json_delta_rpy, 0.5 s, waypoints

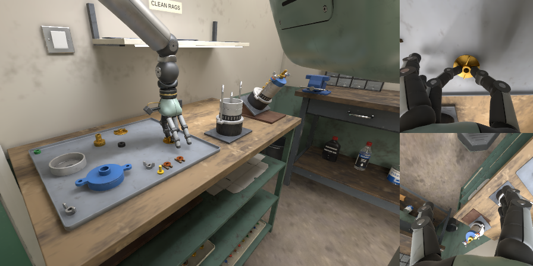R 449 -183 362, 0 0 -100, 0 100 0, 126, tips 0 -75 145, 23 74 147, 0 74 147, -23 74 147. L 532 315 30, -1 0 -100, 78 63 0, 14, tips 0 17 145, 23 -87 140, 0 -15 147, -23 -88 140. Base. Camera -153 219 343, 92 -2 -40, -2 -100 2

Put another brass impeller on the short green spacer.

{"right": {"position": {"x": -0.8, "y": 0.4, "z": 0.4}, "rotation": {"roll": 0.0, "pitch": -0.1, "yaw": 0.0}}, "left": {"position": {"x": 11.2, "y": -28.7, "z": 103.9}, "rotation": {"roll": 0.2, "pitch": 0.1, "yaw": 7.2}, "grip": 0.00, "thumb": {"thumb_x": 0.0, "thumb_y": -4.7, "thumb_z": -1.6}, "index": {"index_x": 0.0, "index_y": 2.5, "index_z": 2.0}, "middle": {"middle_x": 0.0, "middle_y": 7.0, "middle_z": -3.0}, "ring": {"ring_x": 0.0, "ring_y": 3.0, "ring_z": 1.0}}}
